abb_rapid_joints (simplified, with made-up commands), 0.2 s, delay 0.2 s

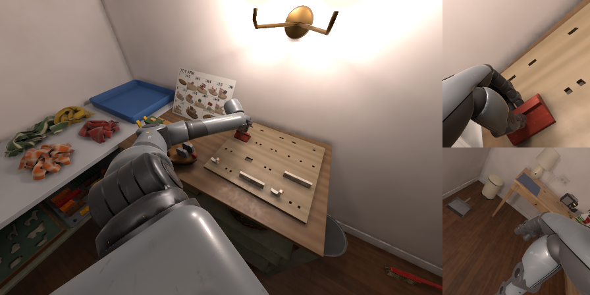R joints 82 120 -67 119 -101 95 -95, 422 -437 340, 0 0 -100, 36 -93 0, 96, tips 17 -13 122, 29 106 123, 6 107 125, -18 107 121. L joints 15 65 -23 88 44 -52 39, 612 504 59, 1 0 -100, -95 -31 -1, 9, tips 16 -33 123, 24 -57 125, 6 -58 124, -13 -40 65. Torso joints 657. Base. Head 52 46. Camera 100 63 613, 43 55 -72, 78 -62 0
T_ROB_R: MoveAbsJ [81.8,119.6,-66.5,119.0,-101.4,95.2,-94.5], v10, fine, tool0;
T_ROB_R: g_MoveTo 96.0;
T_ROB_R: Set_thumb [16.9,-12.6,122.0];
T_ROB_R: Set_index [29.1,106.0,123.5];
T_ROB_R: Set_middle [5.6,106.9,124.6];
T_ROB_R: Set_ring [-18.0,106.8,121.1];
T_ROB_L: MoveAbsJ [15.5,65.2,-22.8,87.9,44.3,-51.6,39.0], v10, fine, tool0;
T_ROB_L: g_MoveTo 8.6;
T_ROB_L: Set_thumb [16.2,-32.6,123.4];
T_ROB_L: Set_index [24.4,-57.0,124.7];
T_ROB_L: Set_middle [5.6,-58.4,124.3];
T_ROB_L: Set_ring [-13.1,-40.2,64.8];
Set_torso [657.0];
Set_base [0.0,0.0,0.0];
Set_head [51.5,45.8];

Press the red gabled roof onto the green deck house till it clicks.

T_ROB_R: MoveAbsJ [81.8,119.7,-66.5,119.1,-101.3,95.1,-94.6], v10, fine, tool0;
T_ROB_L: MoveAbsJ [15.0,66.6,-21.6,89.2,45.7,-52.6,38.7], v60, fine, tool0;
T_ROB_L: g_MoveTo 0.0;
T_ROB_L: Set_thumb [21.5,-68.7,105.6];
T_ROB_L: Set_index [22.4,-37.2,115.7];
T_ROB_L: Set_middle [5.6,-42.4,115.6];
T_ROB_L: Set_ring [-13.1,-40.2,61.8];
